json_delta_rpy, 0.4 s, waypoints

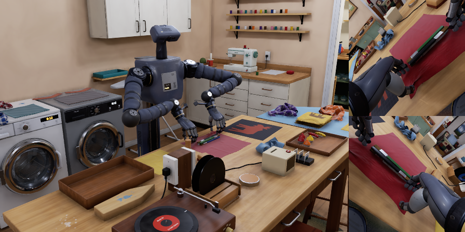R 372 -83 26, -1 0 -100, 98 17 -1, 44, tips 15 17 124, 21 76 126, 4 76 125, -13 77 121, -27 79 109. L 382 132 27, -1 0 -100, -98 17 1, 45, tips 15 -17 124, 21 -76 125, 3 -76 126, -13 -77 122, -28 -79 109. Base. Camera 1618 -1371 734, -70 65 -30, 69 73 -2

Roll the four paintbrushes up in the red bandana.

{"right": {"position": {"x": -0.3, "y": 0.5, "z": -11.3}, "thumb": {"thumb_x": -0.1, "thumb_y": -0.2, "thumb_z": 0.3}, "index": {"index_x": 0.0, "index_y": 0.3, "index_z": -0.2}, "middle": {"middle_x": 0.0, "middle_y": 0.1, "middle_z": 0.0}, "ring": {"ring_x": 0.1, "ring_y": 0.0, "ring_z": -0.1}, "little": {"little_x": 0.1, "little_y": 0.2, "little_z": 0.0}}, "left": {"position": {"x": -0.1, "y": -0.6, "z": -11.4}, "thumb": {"thumb_x": 0.3, "thumb_y": -0.4, "thumb_z": 0.0}, "index": {"index_x": 0.1, "index_y": -0.2, "index_z": -0.1}, "middle": {"middle_x": 0.0, "middle_y": 0.1, "middle_z": -0.3}, "ring": {"ring_x": -0.1, "ring_y": -0.2, "ring_z": 0.0}, "little": {"little_x": -0.5, "little_y": 0.0, "little_z": -0.1}}}
